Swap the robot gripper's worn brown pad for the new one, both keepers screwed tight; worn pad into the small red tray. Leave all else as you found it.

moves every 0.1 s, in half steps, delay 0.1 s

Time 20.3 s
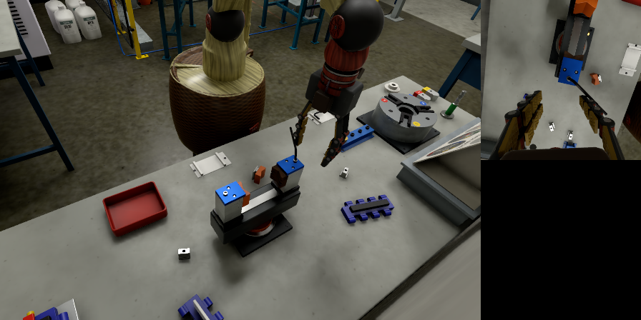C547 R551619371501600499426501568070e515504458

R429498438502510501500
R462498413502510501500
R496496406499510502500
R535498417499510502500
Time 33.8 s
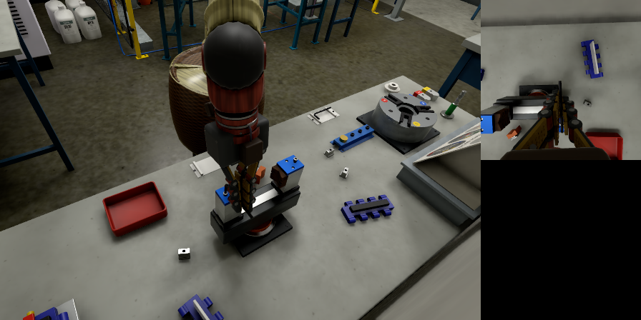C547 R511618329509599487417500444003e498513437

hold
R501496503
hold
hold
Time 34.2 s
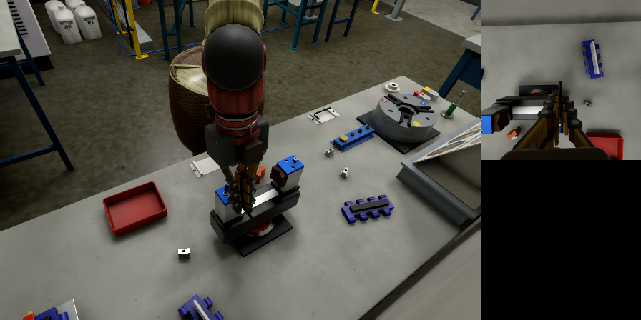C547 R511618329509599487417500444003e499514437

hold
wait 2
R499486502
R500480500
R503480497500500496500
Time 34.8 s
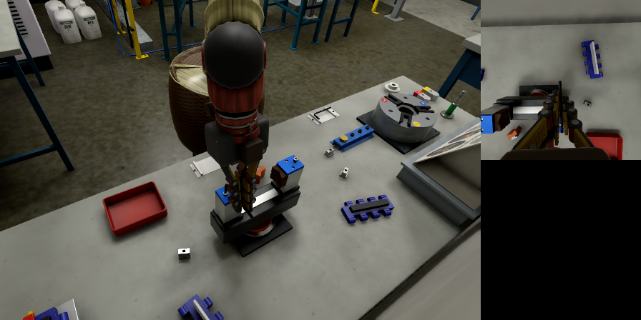C547 R511617329510599486417500444003e498513438

R506488496502500495500
hold
hold
hold
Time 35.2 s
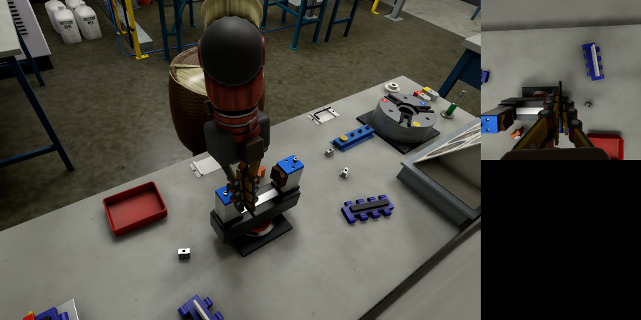C547 R512616328512599488417503444003e498514437

hold
hold
R499496502
R498498504498496499500
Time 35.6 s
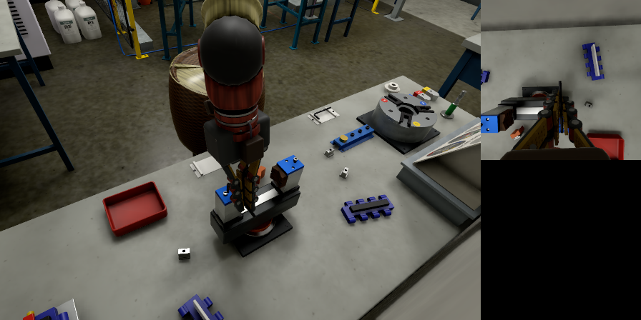C547 R512616328512598488417503444003e498514437

R499500508497492501500
R498502514497490503500
R498500514497490503500
R500500511499492502500
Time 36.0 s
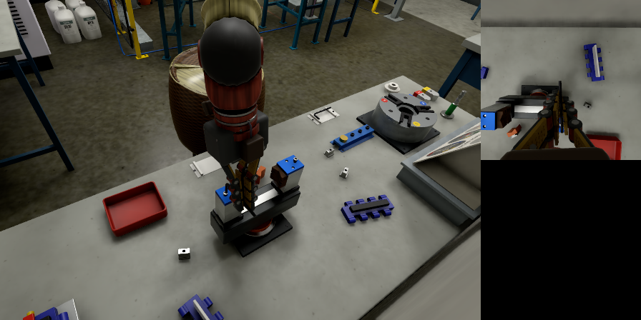C547 R511617330512598486421501439003e498513438

R499500506
R500502504500498500500
hold
R498498504
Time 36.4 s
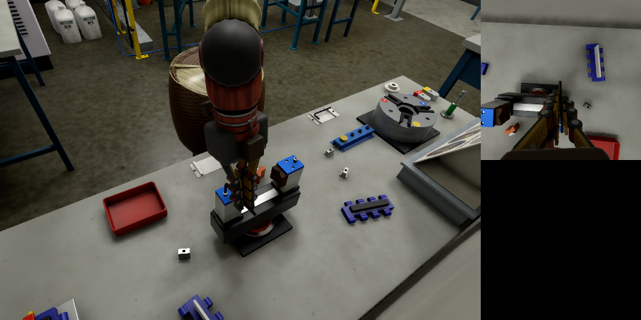C547 R511618330512598487422501437003e498513438

hold
R499498502
R501498503
R501500503
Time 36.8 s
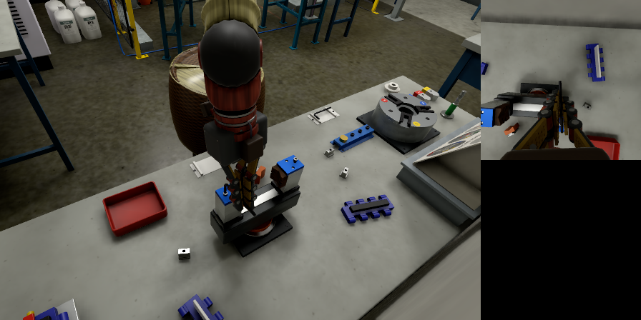C547 R511618330512598487422501437003e498513438

hold
R498500504
hold
R498502504
R498496504
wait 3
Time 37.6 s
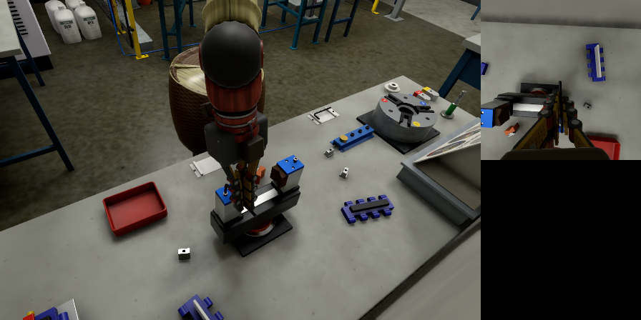C547 R511618330512598487422501437003e498513438

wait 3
R501498503
R501500503
R500500504
hold
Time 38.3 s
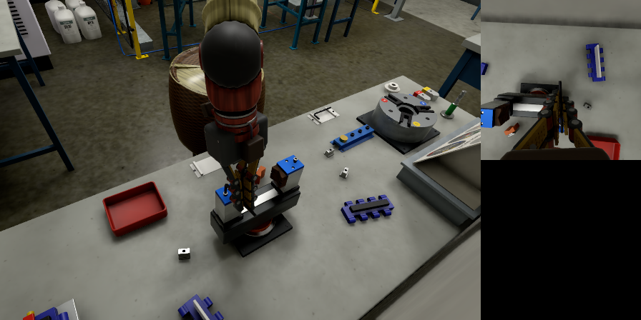C547 R511618330511598487422501437003e498513438

R499502506
R498502505
hold
R497500503
R497500501
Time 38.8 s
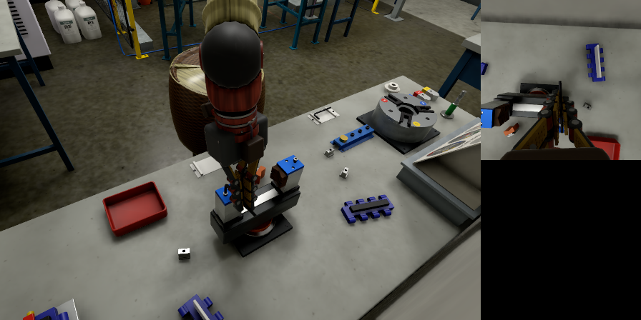C547 R511618330512598487422501437003e498513438

R499500502
R501500503
hold
R502500505
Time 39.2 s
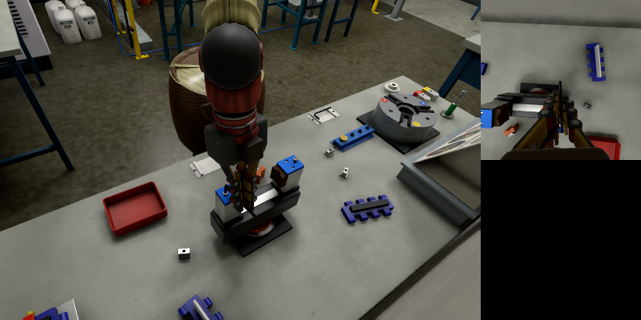C547 R511618330512598487422501438003e498513438

R500500504
hold
R498502504
hold
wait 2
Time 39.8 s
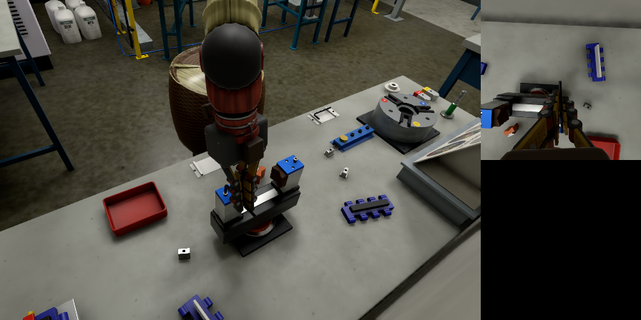C547 R511619330511598487422501437003e498513438

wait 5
R494504499498516499500
R486504496498534499500
R479504493500554500500
R470504493500570500500
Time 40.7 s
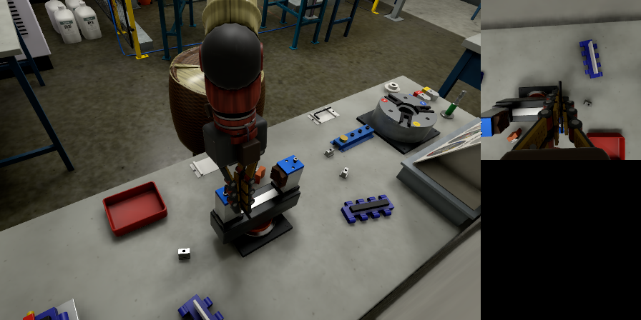C547 R509619329508598485411501455003e498513438

R467504496500578500500
R463504499498582499500
R463504505497582501500
R463504510499584502500
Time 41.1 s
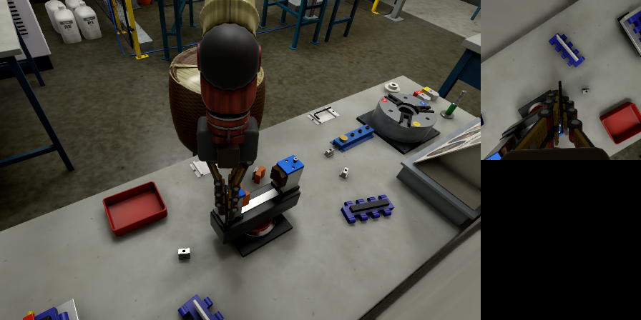C547 R503619327500598483400502508003e498513438

R465504515499584502500
R467506520502584501500
R469506526502584501500
R471506531502586501500
